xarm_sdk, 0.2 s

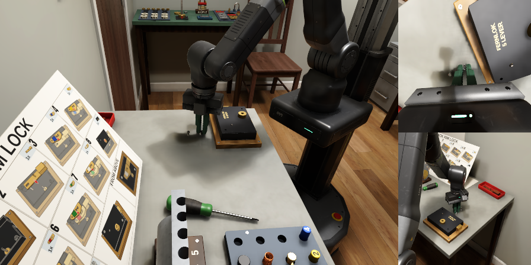R 526 -94 24, 0 0 -100, -63 78 0, 8. Base. Camera 942 434 489, -50 -65 -58, -81 59 3
arm.set_servo_cartesian([526.5, -93.6, 23.6, 180.0, -0.2, -141.3])
arm.set_gripper_position(63)
base.move(0.0, 0.0, 0.0)

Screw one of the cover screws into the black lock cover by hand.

arm.set_servo_cartesian([527.0, -93.5, 35.3, 180.0, -0.1, -141.3])
arm.set_gripper_position(41)
